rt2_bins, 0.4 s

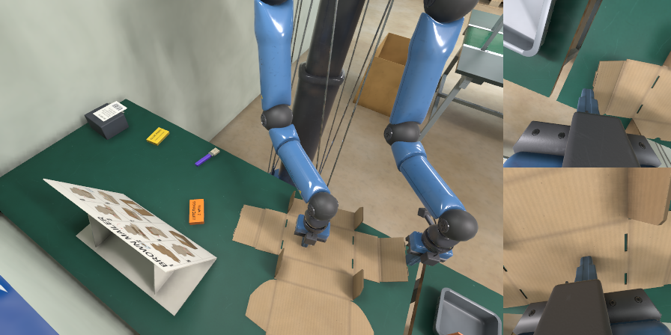R 472 -17 15, 0 0 -100, -15 -99 0, 0. L 508 291 62, 0 1 -100, -15 -99 -1, 0. Base. Camera 859 -193 841, -63 -3 -78, -11 99 5

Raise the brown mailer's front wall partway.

0 128 128 128 128 128 128 254 123 103 155 128 128 128 254 128 128 128
